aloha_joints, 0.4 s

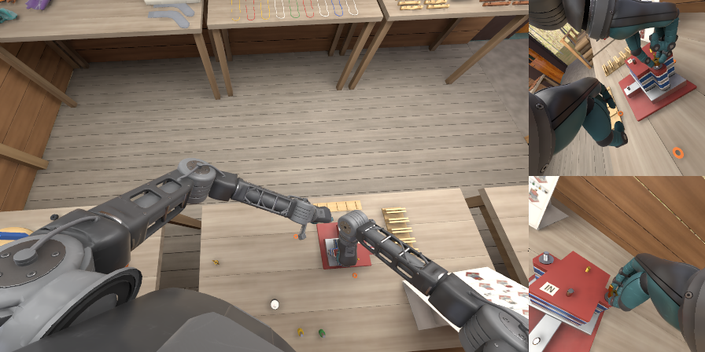R joints 54 42 -105 90 76 -87 -154, 310 -277 156, 0 0 -100, -87 -50 0, 9, tips 15 33 125, 23 58 125, 6 55 126, -10 43 56. L joints 45 9 -98 76 28 -35 32, 391 -139 157, 0 0 -100, -50 86 0, 18, tips 17 -24 107, 17 -70 108, 6 -43 74, -10 -40 66. Torso joints 737. Base. Camera 208 24 994, 30 15 -94, 44 -90 0
[0.789, 0.158, -1.706, 1.333, 0.483, -0.605, 0.559, 0.19, 0.017, -0.024, 0.107, 0.017, -0.070, 0.108, 0.006, -0.043, 0.074, -0.010, -0.040, 0.066, 0.937, 0.741, -1.825, 1.579, 1.328, -1.514, -2.691, 0.10, 0.015, 0.033, 0.125, 0.023, 0.058, 0.125, 0.006, 0.055, 0.126, -0.010, 0.043, 0.056, 0.737, 0.000, 0.000, 0.000]

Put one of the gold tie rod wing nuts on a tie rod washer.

[0.789, 0.159, -1.706, 1.334, 0.482, -0.605, 0.559, 0.19, 0.018, -0.024, 0.107, 0.017, -0.070, 0.108, 0.006, -0.043, 0.074, -0.010, -0.040, 0.066, 0.924, 0.725, -1.826, 1.549, 1.323, -1.500, -2.701, 0.00, 0.015, 0.042, 0.122, 0.022, 0.054, 0.124, 0.006, 0.050, 0.123, -0.010, 0.042, 0.056, 0.737, 0.000, 0.000, 0.000]
